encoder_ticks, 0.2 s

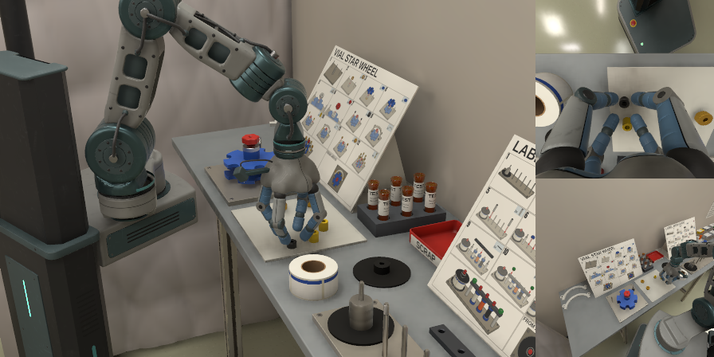R joints 129 -80 10 124 0 46 -65, 160 -364 43, 0 0 -100, 96 28 0, 36, tips 0 -27 158, 28 0 158, 0 27 158, -27 0 158. Torso joints 575. Base. Camera -757 -1177 687, 66 63 -40, 68 -73 -4
3519,1135,2162,3459,2047,2569,1304,36,0,-27,158,28,0,158,0,27,158,-27,0,158,575,0,0,2048

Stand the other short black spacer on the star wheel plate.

3518,1136,2170,3463,2047,2557,1304,36,0,-27,158,28,0,158,0,28,158,-27,0,158,575,0,0,2048
